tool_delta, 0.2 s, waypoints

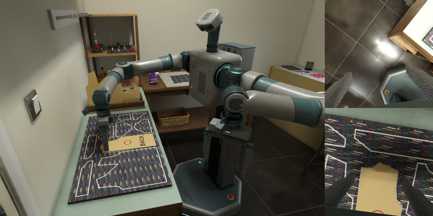R -306 633 890, -3 100 -1, -21 0 98, 113. L 220 507 569, 0 100 0, -85 0 53, 128. Base. Camera 679, 0 44 90, 100 1 0

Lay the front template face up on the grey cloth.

R500500491500500500500 L500500500 B500500500
